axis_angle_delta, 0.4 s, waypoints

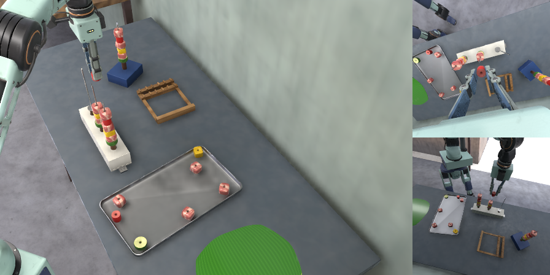R 624 63 289, -1 0 -100, 65 76 -1, 24. Base. Camera -187 -550 1042, 65 22 -73, 33 -95 1

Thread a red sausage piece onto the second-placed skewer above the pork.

position: -1.1 0.9 -0.3; rotation: 0.35 -0.93 -0.09 0.6; gripper: 2.0
base: 0.0 0.0 0.0
